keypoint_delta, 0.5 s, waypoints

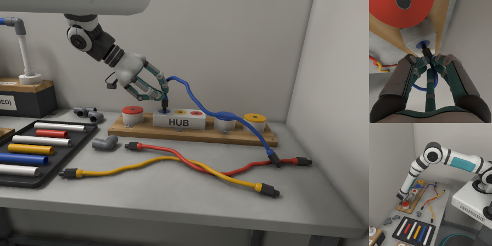R -64 202 700, 76 63 15, 59 -77 24, 17, tips 0 -16 147, 15 -5 146, 11 13 147, -10 13 147, -15 -5 146. Base. Camera 321, 2 39 92, 100 -4 0

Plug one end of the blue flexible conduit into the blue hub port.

R500511498509488503492510497t500500500i501500500m480496491r520498492l499500500
